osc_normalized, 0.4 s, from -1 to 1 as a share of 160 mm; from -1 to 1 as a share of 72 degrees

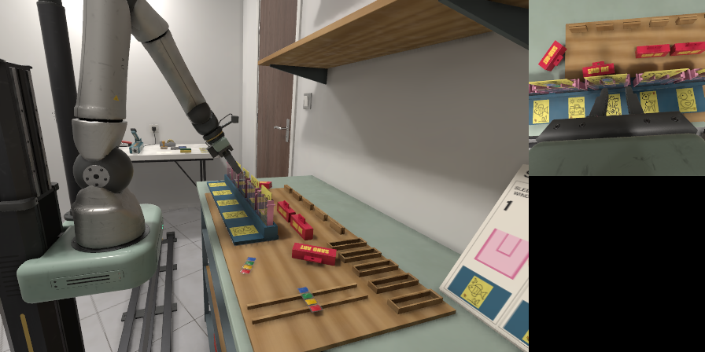R 382 221 150, 54 0 -84, 4 -100 2, 31. Base. Camera 219 -665 364, 28 93 -26, 96 -28 3

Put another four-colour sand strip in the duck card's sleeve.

[-0.026, -0.336, 0.028, -0.011, 0.239, -0.004, 0.39, 0.000, 0.000, 0.000]
